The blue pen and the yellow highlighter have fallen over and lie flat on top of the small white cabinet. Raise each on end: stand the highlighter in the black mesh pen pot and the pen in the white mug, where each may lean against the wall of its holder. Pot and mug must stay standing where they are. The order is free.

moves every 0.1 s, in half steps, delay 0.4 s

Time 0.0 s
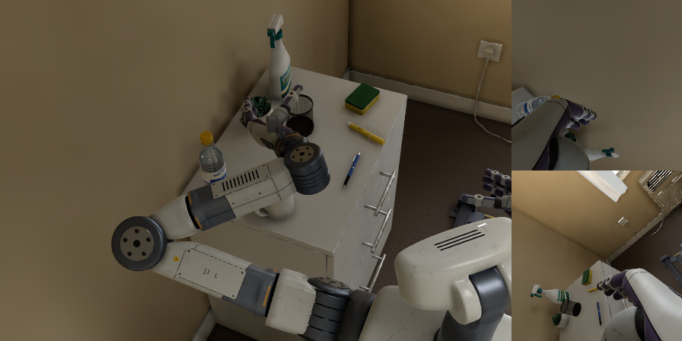C550 R588756448419512557557535574096t515488623i521606624m504606625r487607622l472604602e658807381 L489724488520496598588457481096t515512623i521394624m504394625r487393622l472396602e429736413

hold
B501500503
B504500511
B508500522
B513500533
B517499544
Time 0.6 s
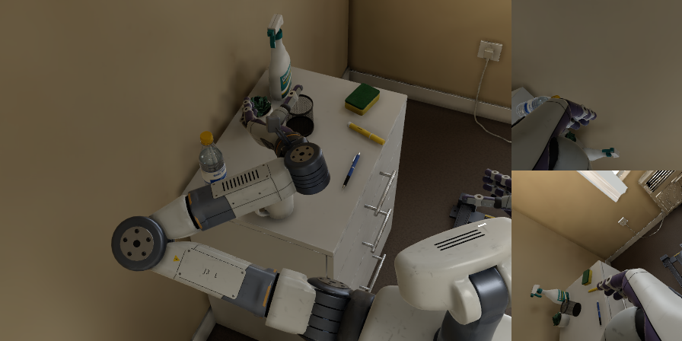C550 R588756448419512557557535574096t515488623i521606624m504606625r487607622l472604602e658807381 L489724488520496598588457481096t515512623i521394624m504394625r487393622l472396602e429736413

B521498554
B524497562
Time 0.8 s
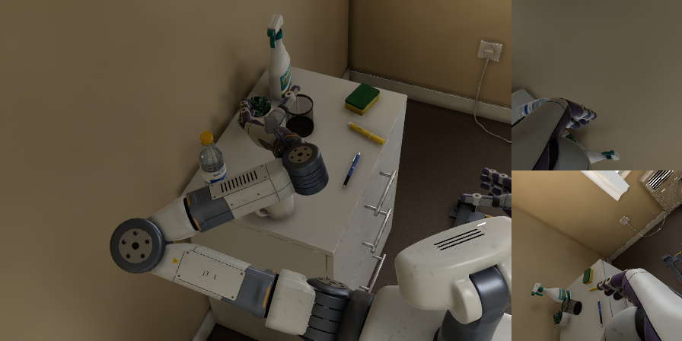C550 R586756450418512556556535575096t515488623i521606624m504606625r487607622l472604602e658807383 L486724488518496598589457482096t515512623i521394624m504394625r487393622l472396602e429736412

B527496569
B529495575
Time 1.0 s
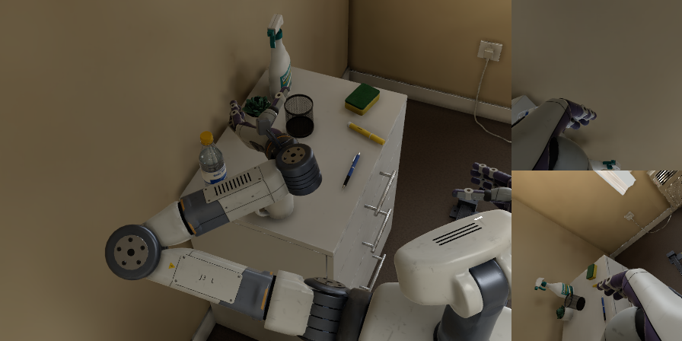C550 R582756454415512551552535578096t515488623i521606624m504606625r487607622l472604602e657807390 L480724487513496599590457487096t515512623i521394624m504394625r487393622l472396602e427736409

B531493580
B532490583
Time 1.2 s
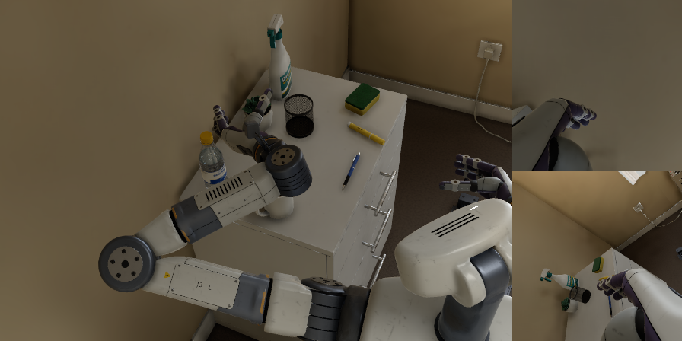C550 R575756460411512544546535582096t515488623i521606624m504606625r487607622l472604602e655807401 L472724485505496600590457494096t515512623i521394624m504394625r487393622l472396602e424736403

B532488584
B532486584
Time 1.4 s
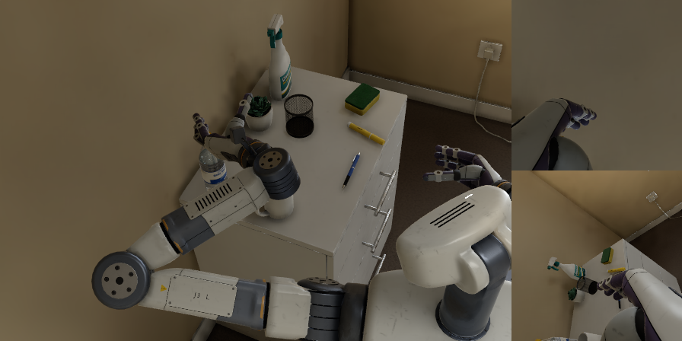C550 R567756467407512535537535586096t515488623i521606624m504606625r487607622l472604602e652807415 L461724481495496600590458503096t515512623i521394624m504394625r487393622l472396602e423736395

B530485583
B527484578
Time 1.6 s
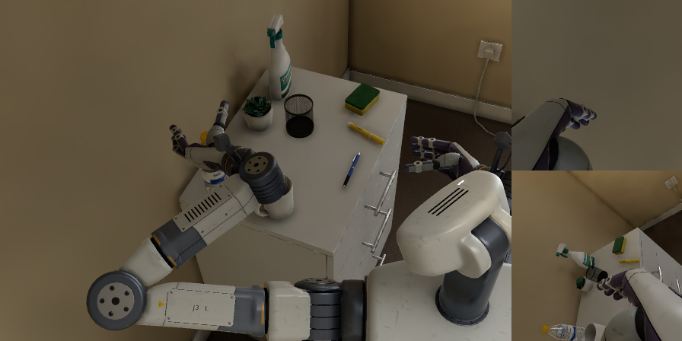C550 R557756473404512524527535590096t515488623i521606624m504606625r487607622l472604602e648807432 L450724475483496599589457513096t515512623i521394624m504394625r487393622l472396602e422736385

B524484574
B521484567
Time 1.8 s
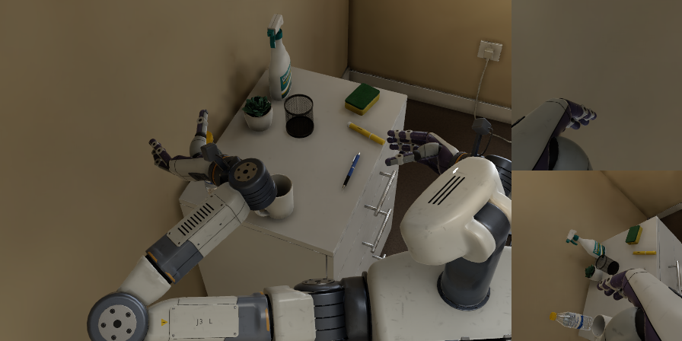C550 R547756478401512512516535592096t515488623i521606624m504606625r487607622l472604602e642807448 L441724467471496596587458524096t515512623i521394624m504394625r487393622l472396602e423736375

B517485559
B514487550
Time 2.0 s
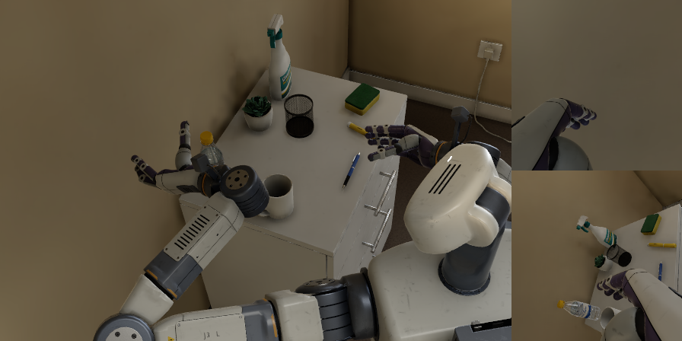C550 R537756482401512501505535593096t515488623i521606624m504606625r487607622l472604602e635807463 L433724459460496592584458534096t515512623i521394624m504394625r487393622l472396602e426736365

B511489540
B508492529
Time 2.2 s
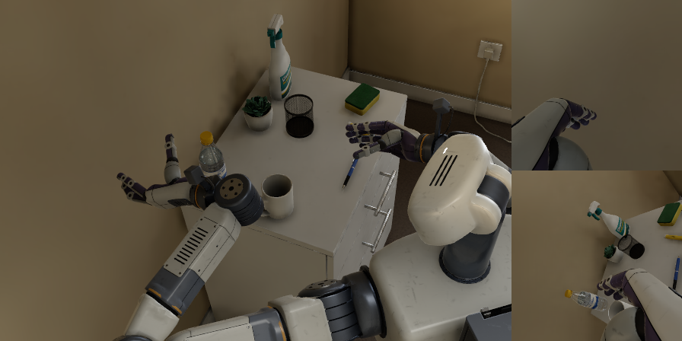C550 R529756484401512490495535593096t515488623i521606624m504606625r487607622l472604602e627807476 L428724450451496587580458543096t515512623i521394624m504394625r487393622l472396602e431736355

B505495518
B501498508
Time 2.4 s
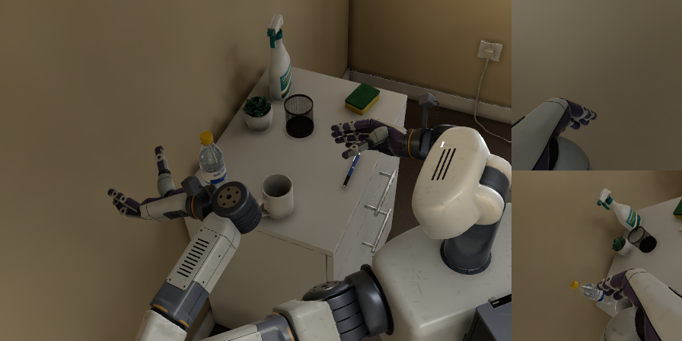C550 R523756484402512482488535593096t515488623i521606624m504606625r487607622l472604602e621807485 L425724442444496583576458549096t515512623i521394624m504394625r487393622l472396602e436736347

hold
hold
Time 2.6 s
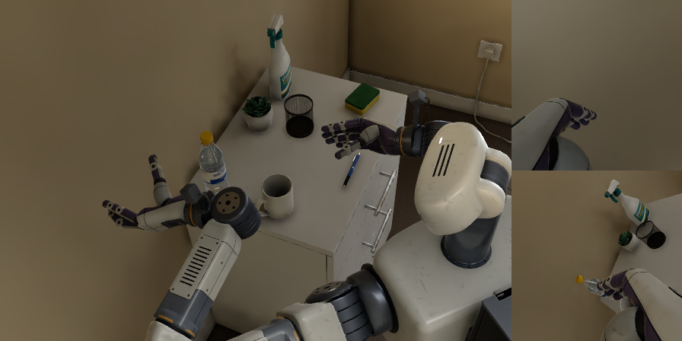C550 R518756484403512477483535592096t515488623i521606624m504606625r487607622l472604602e616807491 L423724437440496580573457553096t515512623i521394624m504394625r487393622l472396602e439736342

hold
hold
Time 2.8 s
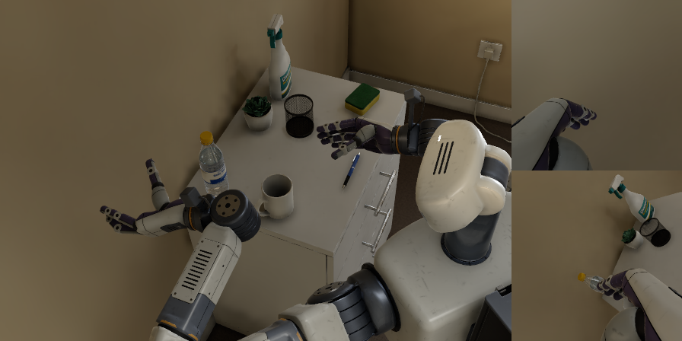C550 R517756484404512475481535592096t515488623i521606624m504606625r487607622l472604602e614807494 L422724435438496578572457555096t515512623i521394624m504394625r487393622l472396602e441736340

hold
hold
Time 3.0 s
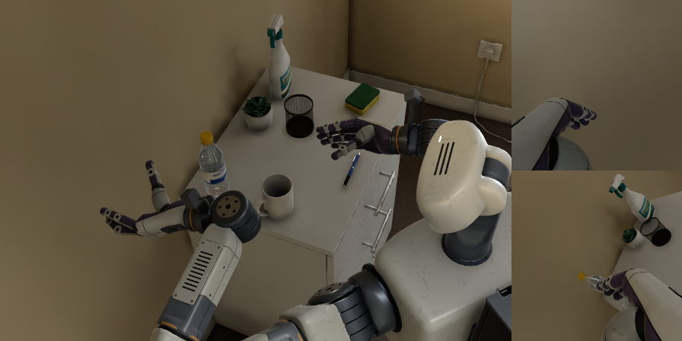C550 R517756484404512475480535592096t515488623i521606624m504606625r487607622l472604602e613807494 L423724434438496578572457555096t515512623i521394624m504394625r487393622l472396602e442736339

hold
hold
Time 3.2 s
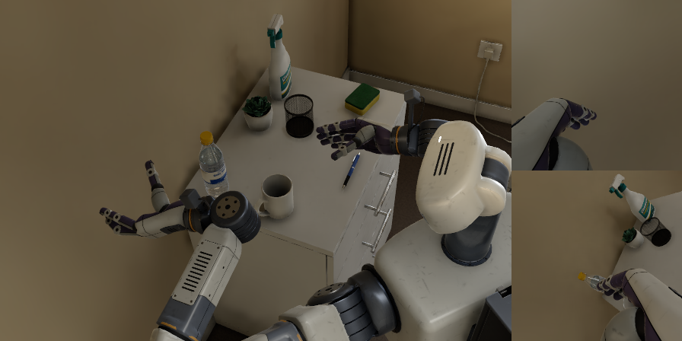C550 R517756484404512475481535592096t515488623i521606624m504606625r487607622l472604602e613807494 L422724434438496578572457555096t515512623i521394624m504394625r487393622l472396602e442736340

hold
Rm500498500
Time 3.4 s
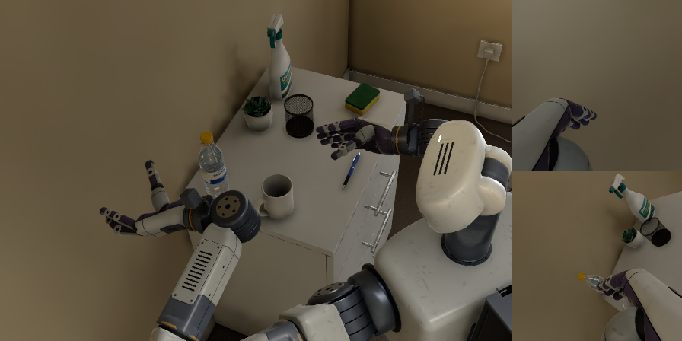C550 R517756484404512475481535592096t515488623i521606624m504606625r487607622l472604602e613807494 L422724434438496578572457555096t515512623i521394624m504394625r487393622l472396602e442736340

Ri498500500m500481499r500489501l500498501
Ri496500500m500456485r500458494l502476507
Ri495500500m502445462r502436467l506446496
Rm502458456r503449447l507439468
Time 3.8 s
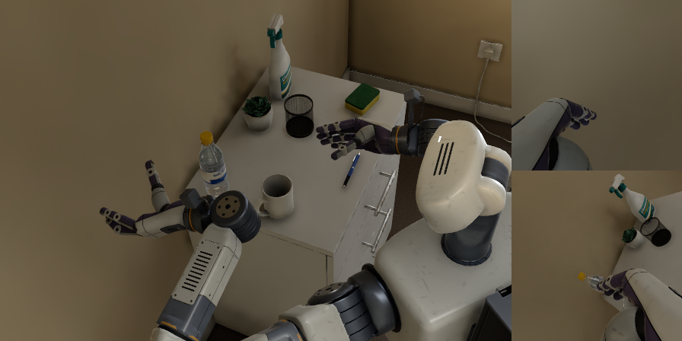C550 R517756484404512475481535592096t515488623i521606624m504606625r487607622l472604602e613807494 L422724434438496578572457555096t515512623i521394624m504394625r487393622l472396602e442736340

Ri498500500m502482468r502476456l504462454
Rl502488463
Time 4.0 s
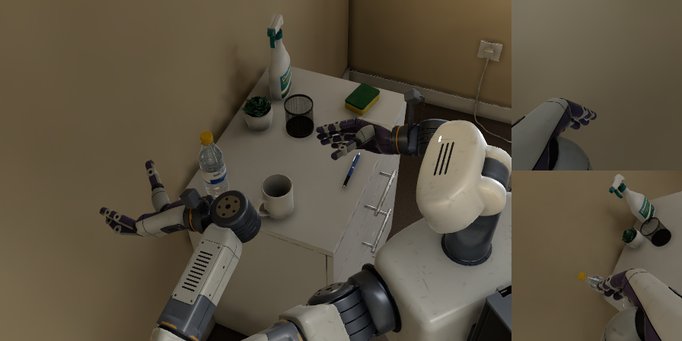C550 R517756484404512475481535592096t515488623i521606624m504601625r487604622l472604603e613807494 L422724434438496578572457555096t515512623i521394624m504394625r487393622l472396602e442736340

Rm500499494l500500483
Rt500501500i500499500m500500496r500501495l501500494
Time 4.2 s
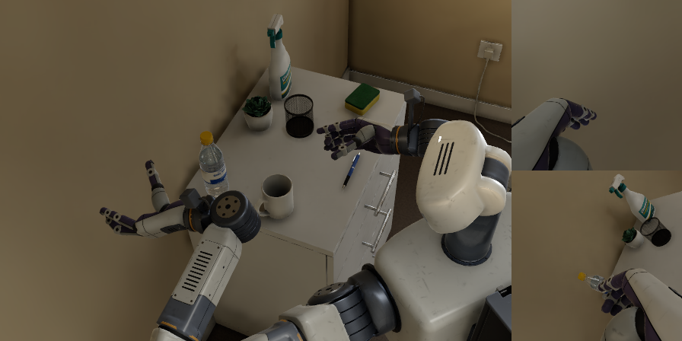C550 R517756484404512475481535592081t515488623i517606624m504562610r488563614l474578609e613807494 L422724434438496578572457555096t515512623i521394624m504394625r487393622l472396602e442736340

R501504508506498493500t500511501i500489501
R505510524514494486500t500514501i500488501
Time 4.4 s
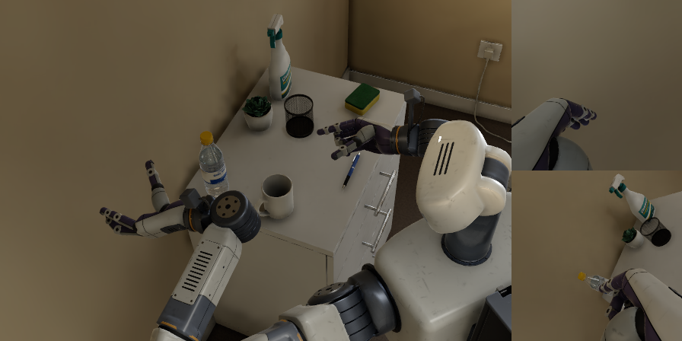C550 R517756484404512475481535592071t515488623i516604624m506544582r490540574l478538577e613807494 L422724434438496578572457555096t515512623i521394624m504394625r487393622l472396602e442736340

R507516540523490476500t500515501i500485501
R506524552529486469500t500513500i500486500
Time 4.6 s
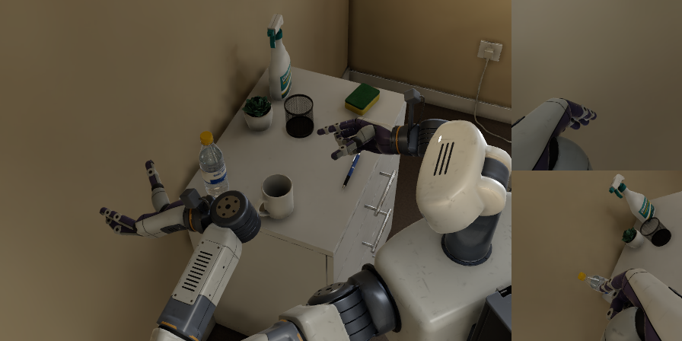C550 R517756484404512475481535592072t515488623i516605624m506544577r490539570l479539562e613807494 L422724434438496578572457555096t515512623i521394624m504394625r487393622l472396602e442736340

R502530559533484465500t500513500i500487500
R499534561536484462500t500513500i500488500
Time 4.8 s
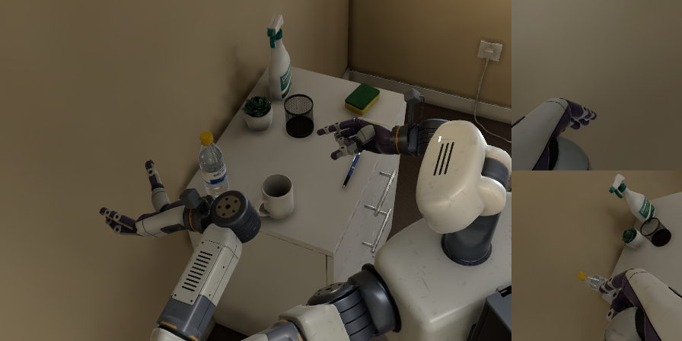C550 R517756484404514475481534592067t515491624i516601625m506544575r490540567l479539560e614806494 L422724434438496578572457555096t515512623i521394624m504394625r487393622l472396602e442736340

R498534559536484462500t500512500i500488500
R497534557536484462500t500510500i500488500
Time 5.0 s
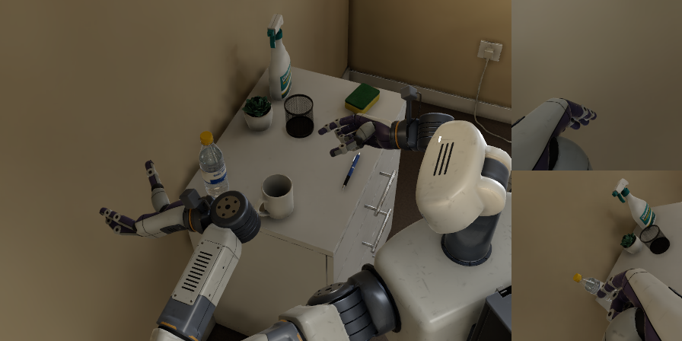C550 R518758488406523473480529594052t515501624i516592625m506544575r490540566l479539559e617803497 L422724434438496578572457555096t515512623i521394624m504394625r487393622l472396602e442736340

R498538555536484462500t500509500i499495500
R497540553536484462500t500507500i499496500
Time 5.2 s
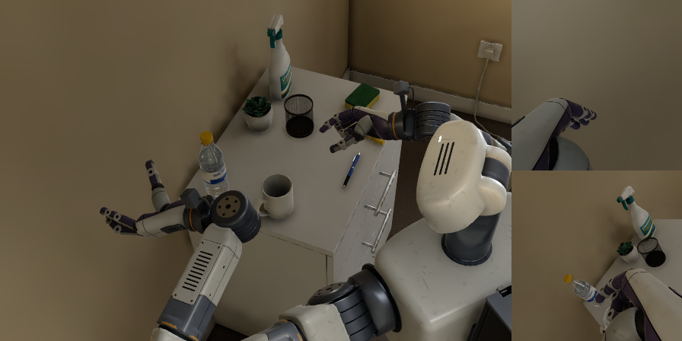C550 R518761493411537471478521595039t515509624i516583625m506544575r490540566l479539559e621799500 L423724434438496578572457555096t515512623i521394624m504394625r487393622l472396602e442736340

R498540548535484462500t500503500i500497500
R497540546536484462500t500500499i500498500
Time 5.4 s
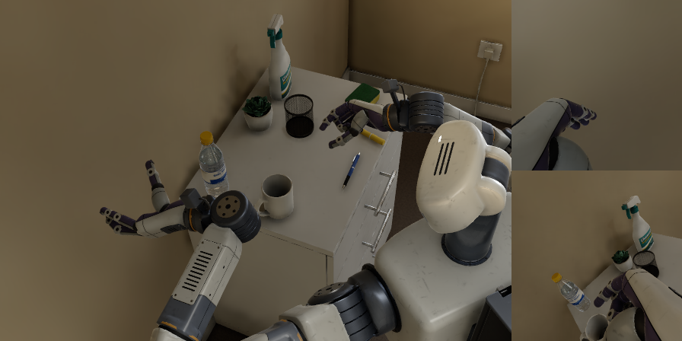C550 R518765500419552472475512596028t515517624i516576625m506544575r490540566l479539559e624794502 L422724434438496578572457555096t515512623i521394624m504394625r487393622l472396602e442736340

R499540541536484462500t500508498i501490498m500500498r500500498l500501499
R500542537536484462500t500501500i500499500m500499500r501500500l500501500e490466513
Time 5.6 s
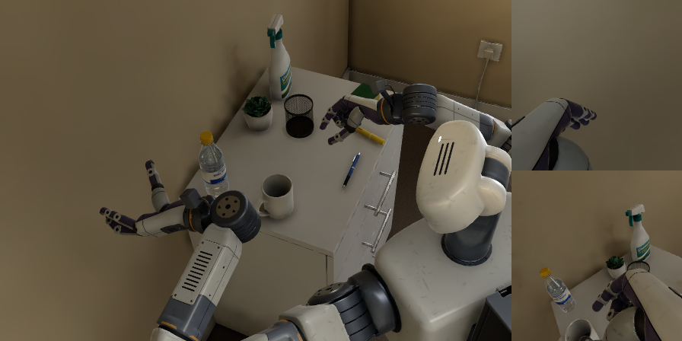C550 R518770505428565475470503595019t515522624i516570625m506544575r490540566l479539559e625790504 L422724434438496578572457555096t515512623i521394624m504394625r487393622l472396602e442736340

R502544532536484462500t501508499i501492498m500500499r500500499l500500499e492468512
R502546527536484462500t500497501i499504501m500500501r500500501l500500501
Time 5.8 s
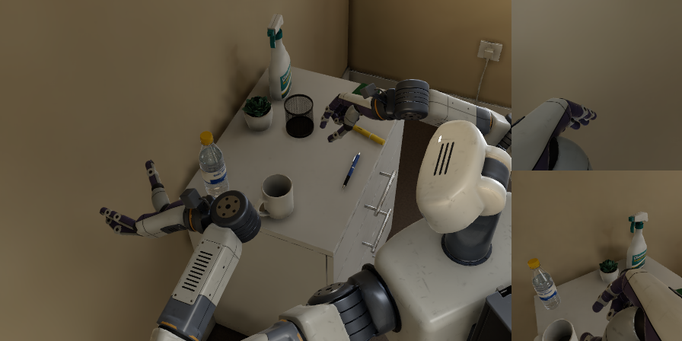C550 R518774510439577480465496593016t515526624i515569625m506544574r490540566l479539559e625786506 L422724434438496578572457555096t515512623i521394624m504394625r487393622l472396602e442736340

R503546523536484462500
R503548518536484462500
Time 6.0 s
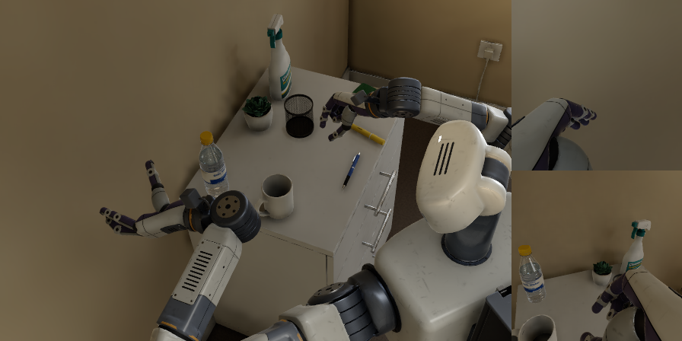C550 R519779515451586487458490590013t515526624i516566625m506544574r490540566l479539559e624783507 L422724434438496578572457555096t515512623i521394624m504394625r487393622l472396602e442736340

R507550512536484462500
R509550507536484462500
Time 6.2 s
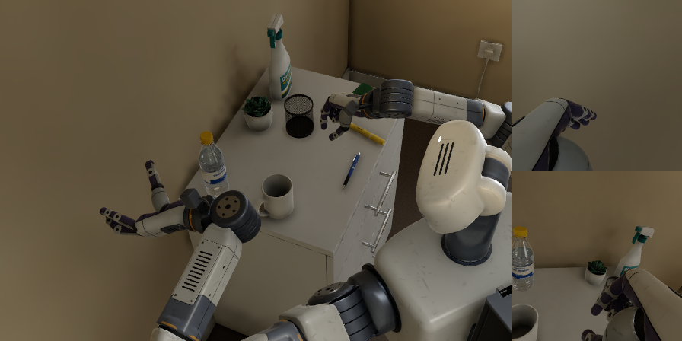C550 R519783519464593496451485586009t515529624i516564625m506543574r490540566l479539559e624780509 L422724434438496578572457555096t515512623i521394624m504394625r487393622l472396602e442736340

R512552504536484462500
R513552499536484462500
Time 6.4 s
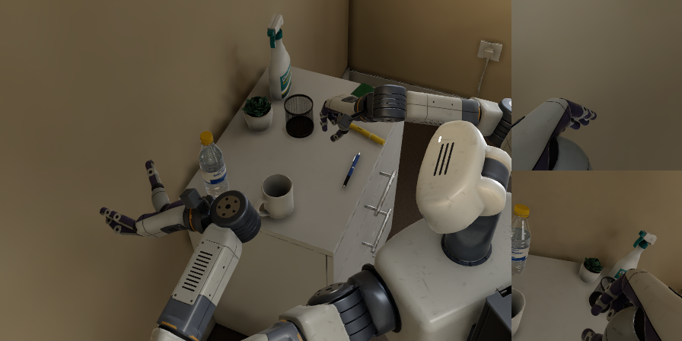C550 R520788522476597506444481581011t515528624i515565625m506544574r490540566l479539559e622778509 L422724434438496578572457555096t515512623i521394624m504394625r487393622l472396602e442736340

R513554495536484462500e486494501
R513556490536484462500e484492502
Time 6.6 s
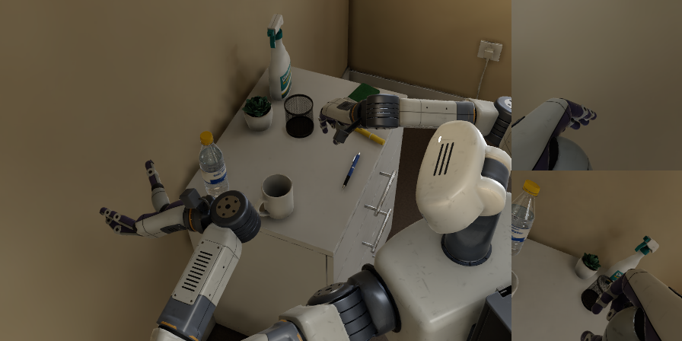C550 R521793524489598518437479575013t515527624i515567626m506544574r490540566l479539560e621777510 L422724434438496578572457555096t515512623i521394624m504394625r487393622l472396602e442736340

R516558487535484462500e485500500
R517558484535484462500e485506500
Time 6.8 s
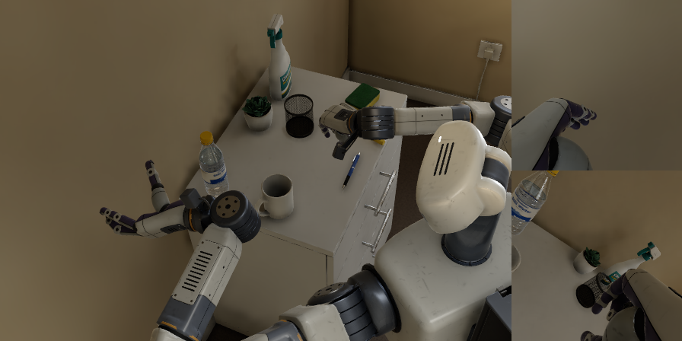C550 R523798525501595530430479569013t515527624i515567626m506544574r490540566l479539560e620776510 L422724434438496578572457555096t515512623i521394624m504394625r487393622l472396602e442736340

R517556484532484466500
R516552485529486469500
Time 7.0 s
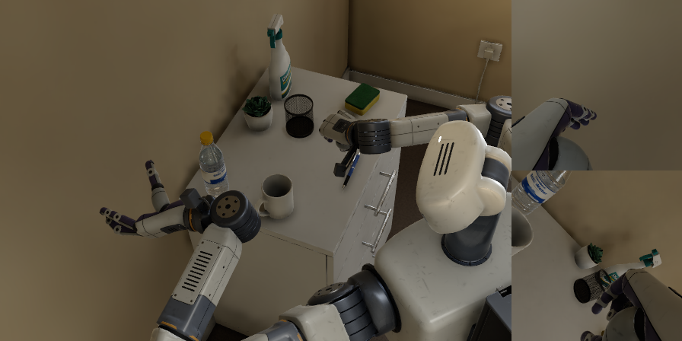C550 R525804525511590542424480562013t515527624i515567626m506544574r490540566l479539560e618776510 L422724434438496578572457555096t515512623i521394624m504394625r487393622l472396602e442736340

R513548488522490478500
R511548489514494486500
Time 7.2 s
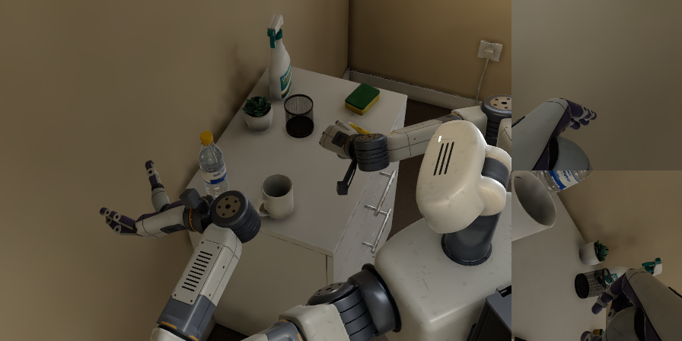C550 R526809524520582554418483555013t515527624i515567626m506544574r490540566l479539560e617775510 L422724434438496578572457555096t515512623i521394624m504394625r487393622l472396602e442736340

R506536493506498493500
R503518497
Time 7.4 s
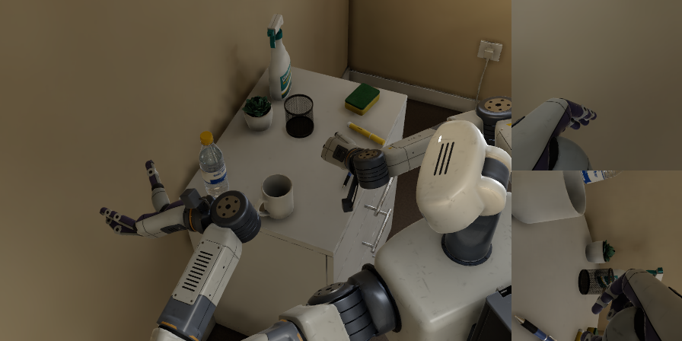C550 R528814523526572564413488549013t515527624i515567626m506544574r490540566l479539560e615776510 L422724434438496578572457555096t515512623i521394624m504394625r487393622l472396602e442736340

hold
hold
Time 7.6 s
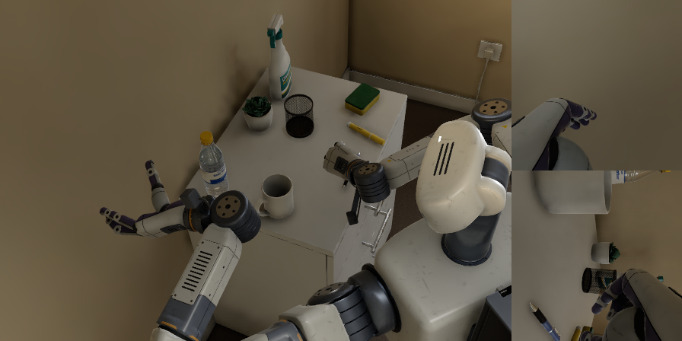C550 R530819522529564571411492544013t515527624i515567626m506544574r490540566l479539560e614778509 L422724434438496578572457555096t515512623i521394624m504394625r487393622l472396602e442736340

R499522507
R496544512500498500500
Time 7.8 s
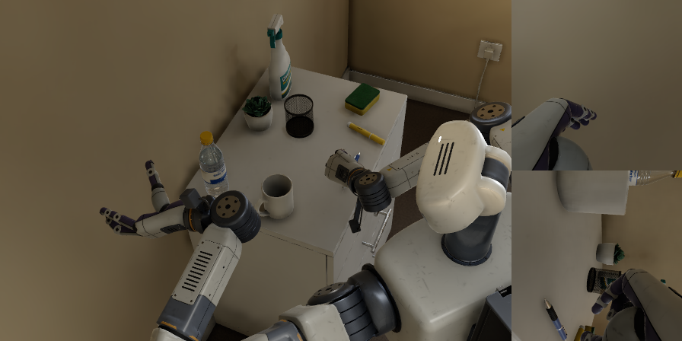C550 R531823521530561573410493543013t515527624i515567626m506544574r490540566l479539560e613780509 L422724434438496578572457555096t515512623i521394624m504394625r487393622l472396602e442736340

R497558514e500518494
R499554513
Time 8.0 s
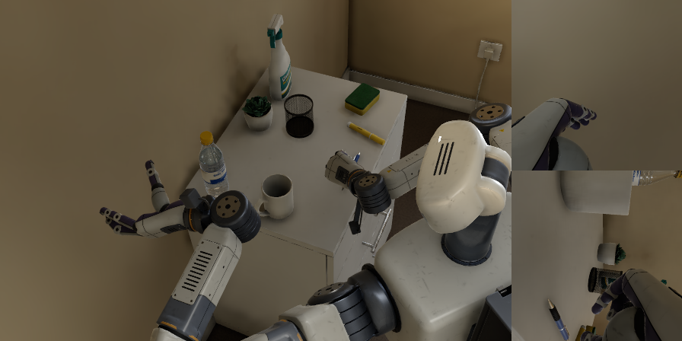C550 R531823521530561573410493543013t515527624i515567626m506544574r490540566l479539560e613780509 L422724434438496578572457555096t515512623i521394624m504394625r487393622l472396602e442736340

R499544509
R501538502
